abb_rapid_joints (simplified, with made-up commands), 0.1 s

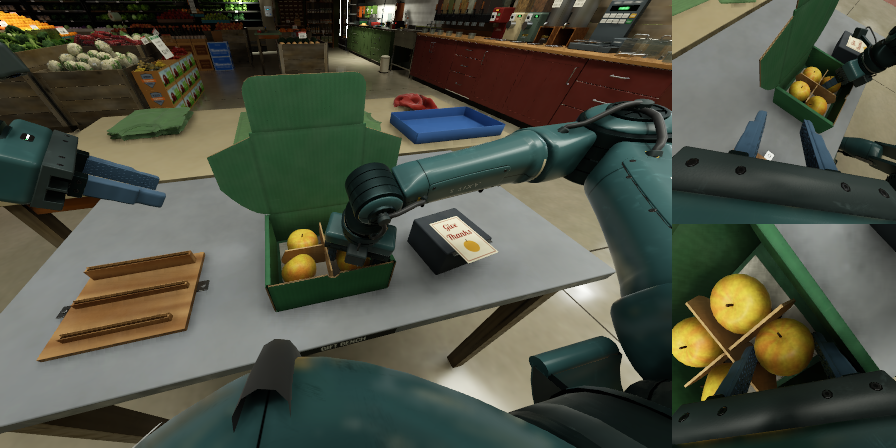R joints 99 40 -102 129 -103 81 117, 380 -115 48, 26 0 -96, -42 -90 -12, 71. L joints 101 73 -79 119 -62 61 -18, 425 179 235, 32 -67 -67, -90 -43 0, 44. Torso joints 282. Base. Head -13 43. Camera 110 -18 415, 71 -16 -69, -22 -98 0
T_ROB_R: MoveAbsJ [99.3,39.6,-101.5,129.2,-103.4,81.0,116.9], v10, fine, tool0;
T_ROB_R: g_MoveTo 71.2;
T_ROB_L: MoveAbsJ [101.2,73.3,-79.3,119.4,-62.5,60.6,-17.7], v10, fine, tool0;
T_ROB_L: g_MoveTo 44.1;
Set_torso [282.4];
Set_base [0.0,0.0,0.0];
Set_head [-12.8,43.2];

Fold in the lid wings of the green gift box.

T_ROB_R: MoveAbsJ [100.9,39.8,-99.7,129.3,-100.6,82.3,116.3], v80, fine, tool0;
Set_base [-0.2,-0.1,0.0];
